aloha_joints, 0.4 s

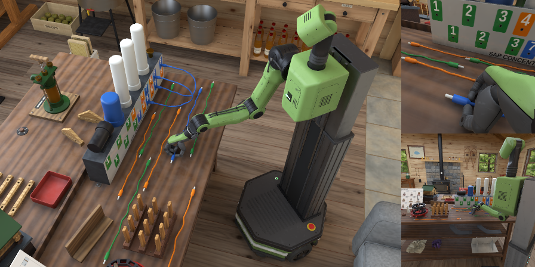R joints 7 9 93 -58 52, 569 -222 796, 28 33 -90, 75 -66 0, 2, tips 18 34 107, 19 59 108, 6 43 74, -10 40 66. Torso joints 726. Base. Camera 956 879 2345, -28 -58 -76, -90 43 0
[0.130, 0.165, 1.631, -1.012, 0.910, 0.02, 0.018, 0.034, 0.107, 0.019, 0.059, 0.108, 0.006, 0.043, 0.074, -0.010, 0.040, 0.066, 0.726, 0.000, 0.000, 0.000]

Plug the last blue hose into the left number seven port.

[0.127, 0.167, 1.638, -1.019, 0.911, 0.00, 0.019, 0.049, 0.098, 0.022, 0.044, 0.099, 0.006, 0.043, 0.071, -0.010, 0.040, 0.063, 0.726, 0.000, 0.000, 0.000]
